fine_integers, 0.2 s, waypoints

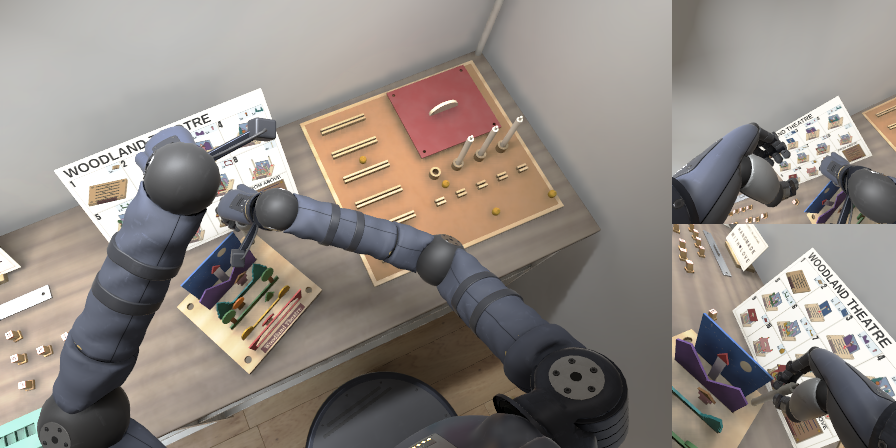R 635 3 133, 0 0 -100, 90 43 0, 4, tips 15 36 124, 24 54 125, 7 57 125, -10 43 56, -22 41 51. L 610 25 446, 0 0 -100, -100 0 0, 30, tips 15 -24 124, 21 -69 126, 4 -69 125, -12 -70 122, -27 -72 109. Base. Camera 249 27 1083, 28 -19 -94, -56 -83 0
63530,318,13291,16702,26582,-33,429,1497,3647,12421,2406,5425,12517,659,5727,12524,-992,4315,5554,-2199,4145,5069,60961,2515,44636,22216,-22207,-8,2965,1506,-2436,12443,2096,-6882,12559,409,-6920,12538,-1244,-7021,12165,-2737,-7227,10926,0,0,0

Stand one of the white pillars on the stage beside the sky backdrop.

63592,283,12977,16661,26528,-26,0,1651,5234,11855,2205,4667,12269,588,4736,12034,-1004,4340,5545,-2135,4145,5148,60970,2483,44635,22217,-22212,-12,2923,1518,-2438,12448,2093,-6902,12563,406,-6908,12540,-1247,-7014,12169,-2730,-7211,10925,4,-3,1
